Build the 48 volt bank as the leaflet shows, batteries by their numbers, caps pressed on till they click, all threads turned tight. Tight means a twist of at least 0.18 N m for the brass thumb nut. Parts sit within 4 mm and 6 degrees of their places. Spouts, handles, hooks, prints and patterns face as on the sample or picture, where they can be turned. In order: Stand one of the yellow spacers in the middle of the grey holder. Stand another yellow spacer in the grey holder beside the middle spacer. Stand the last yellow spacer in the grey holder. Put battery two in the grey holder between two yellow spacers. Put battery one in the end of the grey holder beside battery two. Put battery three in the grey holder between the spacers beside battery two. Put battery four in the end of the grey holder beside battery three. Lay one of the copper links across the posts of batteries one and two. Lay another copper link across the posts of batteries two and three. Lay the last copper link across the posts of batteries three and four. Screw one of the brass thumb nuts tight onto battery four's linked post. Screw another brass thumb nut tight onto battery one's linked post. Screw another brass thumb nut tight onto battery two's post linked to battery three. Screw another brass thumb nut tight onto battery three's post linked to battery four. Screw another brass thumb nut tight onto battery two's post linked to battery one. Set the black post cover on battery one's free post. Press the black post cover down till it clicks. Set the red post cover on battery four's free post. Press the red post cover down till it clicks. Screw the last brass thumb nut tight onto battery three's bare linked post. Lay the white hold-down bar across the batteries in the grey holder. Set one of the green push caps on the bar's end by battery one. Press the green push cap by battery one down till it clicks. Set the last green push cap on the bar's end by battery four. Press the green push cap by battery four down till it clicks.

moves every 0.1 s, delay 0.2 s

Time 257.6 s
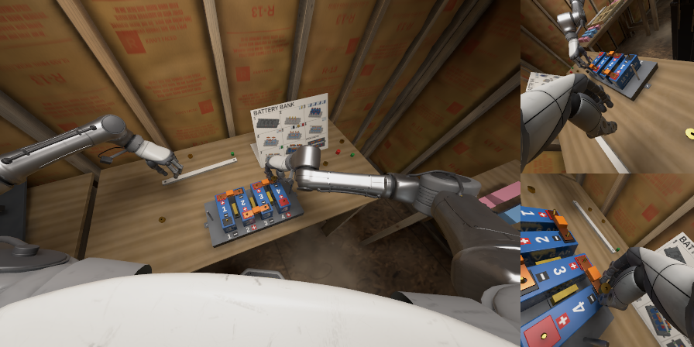C555 R512656352500600500424500565020t515531635i526564636m506568636r489543571e610592297 L407639346500600500400500506028t515472635i526427635m506428635r489457571e350565274 E505555

R501499499500523500500t503526490i498489496m500487495r500500497
R500499499501538500500t502525491m499487495r500500497
R500499499501544500500t503528489i498487495m499485493r500500497
R500499499501545500500t503531487i497486494m499483492r500500497
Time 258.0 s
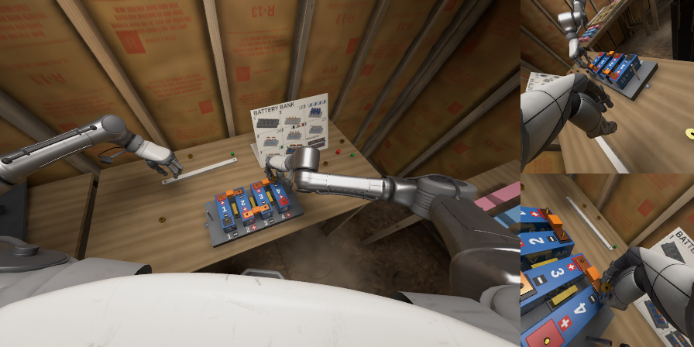C555 R512656352500600499433501575016t516534634i526565635m507567635r489543568e608596294 L407639346500600500400500506028t515472635i526427635m506428635r489457571e350565273 E505555

R500499499500546500500t504535485i497484494m499482492r500501497e457534492
R501499499500540499500t504535485r500501497
R502499499500523499500t504532486i497488495m498481491r500501497
Rt503527489i498493497
